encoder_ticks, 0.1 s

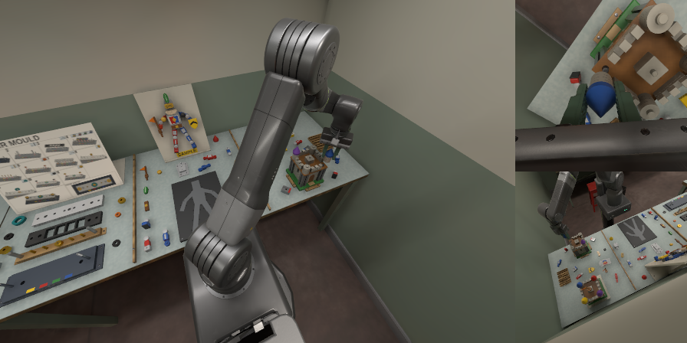R joints 60 46 73 0 59 -14, 290 -530 176, 1 -2 -100, 71 70 -1, 32. Torso joints 487. Base. Camera -99 -32 743, 58 -25 -77, -39 -92 0
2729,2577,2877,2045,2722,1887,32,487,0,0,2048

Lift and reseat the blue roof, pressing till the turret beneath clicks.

2724,2573,2899,2045,2706,1893,22,487,0,0,2048
